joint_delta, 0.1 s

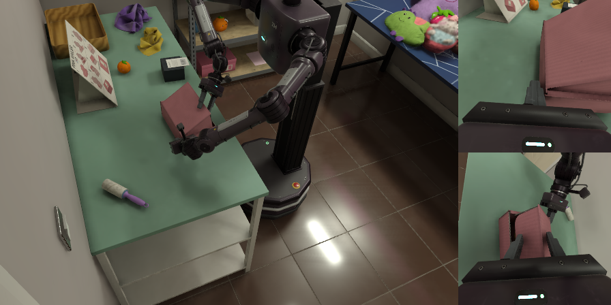R joints 95 32 -126 123 -8 -42 -135, 448 43 925, 57 53 -63, 72 4 69, 48. L joints 77 35 -118 61 -7 47 -121, 600 106 834, 7 -83 -56, -100 -9 0, 0. Torso joints 740. Base. Camera 878 1194 2015, -29 -60 -75, -92 40 4

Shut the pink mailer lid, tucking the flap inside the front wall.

R478482442493644454387499 L500500500501500499500501 B500500500
